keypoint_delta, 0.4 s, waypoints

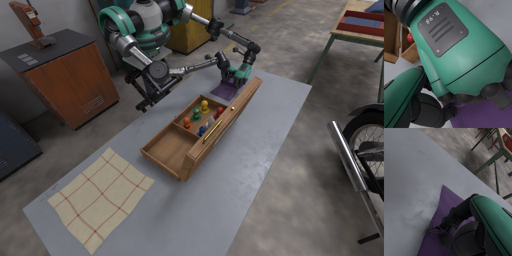R 180 658 963, -1 100 0, 63 1 78, 1, tips 14 36 124, 23 52 125, 6 53 125, -10 41 58, -21 40 53. L 244 657 903, 0 100 1, 61 -1 79, 0, tips 15 -37 125, 23 -51 126, 6 -54 125, -10 -41 58, -21 -40 53. Base. Camera 681, -4 75 66, 100 5 0

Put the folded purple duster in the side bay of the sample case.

R501426500502499503497499496t503517494i499493497m499493496r499501498l500501499 L500423501497501493502500500t502482493i498508497m500507496r499499499l500499499 B500500500
